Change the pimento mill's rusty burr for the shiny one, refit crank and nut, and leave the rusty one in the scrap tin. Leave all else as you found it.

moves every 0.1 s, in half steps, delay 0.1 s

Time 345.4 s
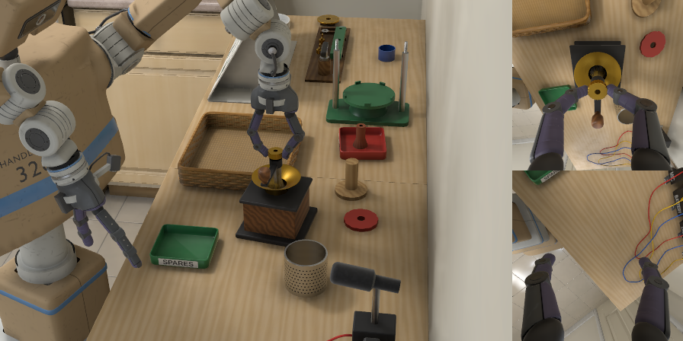C532 R431705521529596495567476430126t500426646i500574647e367616497 L501710603500600500588500453024t500520646i500480646e473627651

L497498504500618498500
L497498504500616500500e503504494
L498496502500618500500t500487495i500519493
L498498502500618500500e503504494
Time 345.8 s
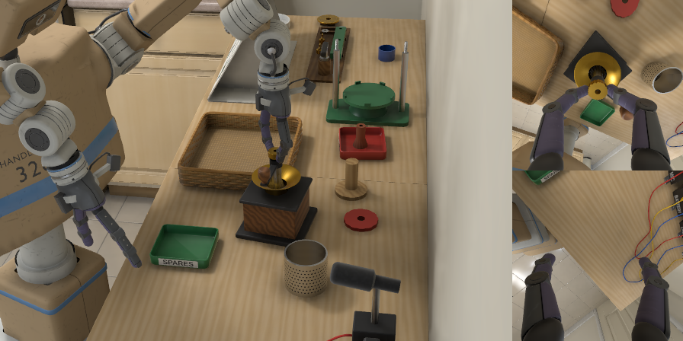C532 R431705521529596495567476430126t500426646i500574647e367616497 L501710603500600500526500403024t500520646i500480646e473627651

L498498502500620498500i500518493
L498498502500616500500e503504496
L498498502500618500500e505508497
L498498502500620500500
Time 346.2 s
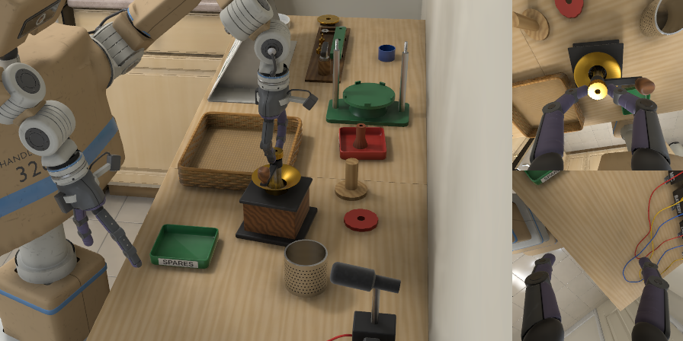C532 R431705521529596495567476430126t500426646i500574647e367616497 L501710603500600500445500416024t500520646i500480646e473628651

L498496502500618500500
L498496502500610500500t500490496i500515495
L498498502498574500500t500496499i500505499
L498498502498528500500t500501500i500499500
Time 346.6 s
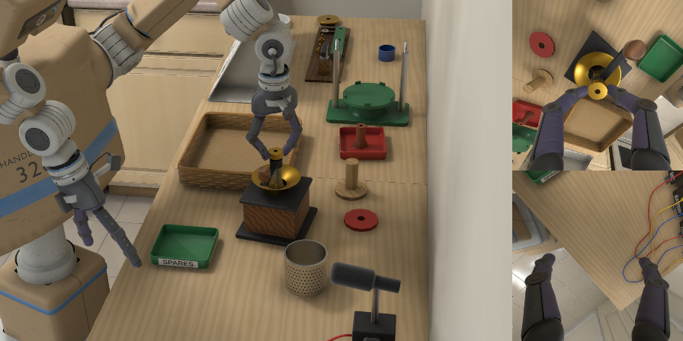C532 R431705521529596495567476430126t500426646i500574647e367616497 L501710603500600500404500473024t500521646i500480646e471626650

L498498502500466500500t500503500i500497500
L498498500500416500500t500505500i500495500
L498498500500390500500t500507500i500493500
L498498502500386500500
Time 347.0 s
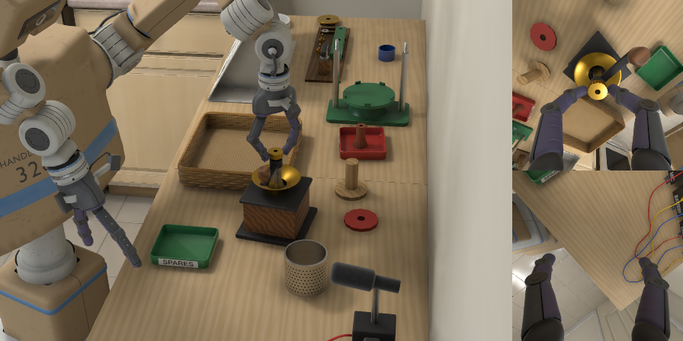C532 R431705521529596495567476430126t500426646i500574647e367617497 L501710603500600500425499433034t500526646i500475646e473628651

L498498502500386500500t500503500
L496496501500384500500
L496496501500386500500e505506495
L498498502500388500500
